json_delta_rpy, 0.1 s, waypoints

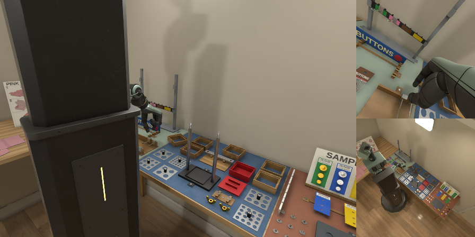R 200 -427 98, 1 1 -100, 5 -100 -1, 9, tips 19 37 149, 21 76 151, 8 52 89, -13 48 79. Base. Camera -619 157 552, 67 -65 -36, -68 -73 4

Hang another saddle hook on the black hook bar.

{"arm": {"position": {"x": -0.6, "y": 5.8, "z": -44.4}, "rotation": {"roll": 0.8, "pitch": 0.2, "yaw": -0.1}, "thumb": {"thumb_x": 0.2, "thumb_y": -0.3, "thumb_z": 0.0}, "index": {"index_x": -0.5, "index_y": 0.0, "index_z": -0.2}, "middle": {"middle_x": 0.0, "middle_y": 0.0, "middle_z": 0.2}, "ring": {"ring_x": 0.0, "ring_y": 0.0, "ring_z": 0.1}}, "base": {"forward": 1.1, "left": 0.0, "turn_left": 0.0}}
